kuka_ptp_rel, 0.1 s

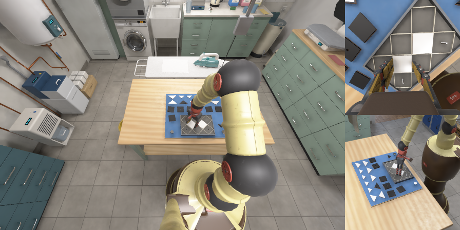R joints -4 12 42 102 -2 23 51, 489 32 932, 1 -1 -100, -71 -71 1, 58. Torso joints 330. Base. Camera 46 193 1806, 51 0 -86, 0 -100 0

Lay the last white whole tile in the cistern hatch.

PTP_REL {A1 -0.03, A2 0.01, A3 0.01, A4 -0.02, A5 -0.03, A6 0.01, A7 0.06}
GRIP(72.7)
